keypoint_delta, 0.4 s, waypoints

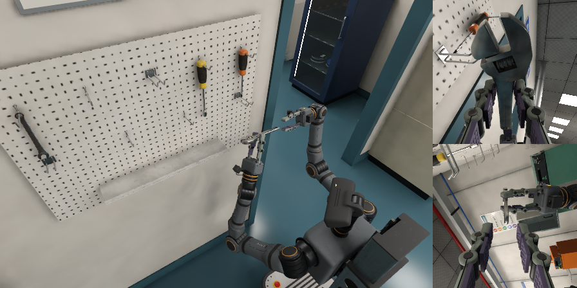R 301 728 898, -79 -13 -59, 10 93 -35, 32. L 167 714 793, 18 -83 53, 62 -33 -72, 24. Camera 829, 0 69 73, 100 0 0

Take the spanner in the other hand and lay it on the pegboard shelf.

R449496464501500497502501498 L500502499485507518514492484
